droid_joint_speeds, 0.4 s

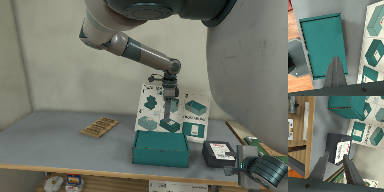R joints -31 3 -26 120 -52 -45 -39, 394 -138 95, 84 -12 -53, 52 -8 85, 41. L joints 81 22 -109 91 80 -68 154, 598 85 180, 0 0 -100, 99 -16 0, 0. Torso joints 929. Base. Camera -173 260 561, 94 -8 -32, -7 -100 3

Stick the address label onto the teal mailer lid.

[0.23, 0.04, 0.03, -0.12, 0.20, -0.05, -0.08, 0.67, 0.00, 0.00, 0.00, 0.00, 0.00, 0.00, 0.00, 1.00, 0.000, 0.000, 0.000, 0.000]
